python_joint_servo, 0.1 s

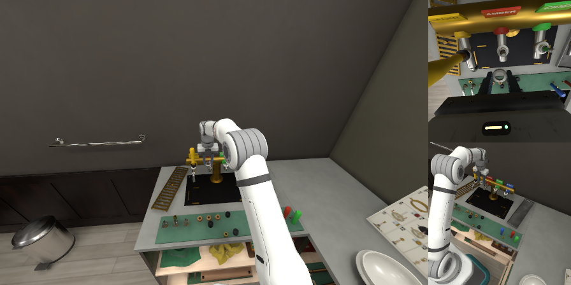R joints -26 42 71 0 68 13, 646 281 266, -1 0 -100, 22 -98 0, 30. Torso joints 552. Base. Camera 13 162 806, 84 11 -53, 13 -99 0
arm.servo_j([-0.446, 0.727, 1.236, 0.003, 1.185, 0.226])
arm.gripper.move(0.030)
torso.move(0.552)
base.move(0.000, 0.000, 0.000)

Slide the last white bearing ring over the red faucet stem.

arm.servo_j([-0.421, 0.810, 1.020, 0.001, 1.314, 0.201])
arm.gripper.move(0.000)
